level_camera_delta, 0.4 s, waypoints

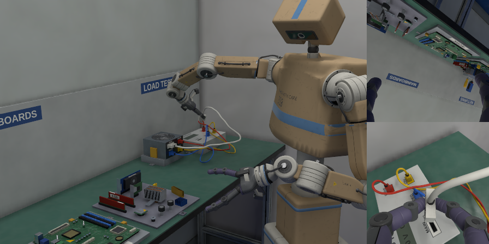R 85 496 2046, 60 68 42, 44 16 -88, 6, tips 0 -9 145, 0 14 146. L 72 501 1127, -90 35 26, -10 42 -90, 126, tips 0 75 146, 0 -74 147. Base. Camera 689, -1 25 97, 100 2 0

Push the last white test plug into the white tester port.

R481541500495443479494t500527484i500458471 L501500500500500500500 B500500500
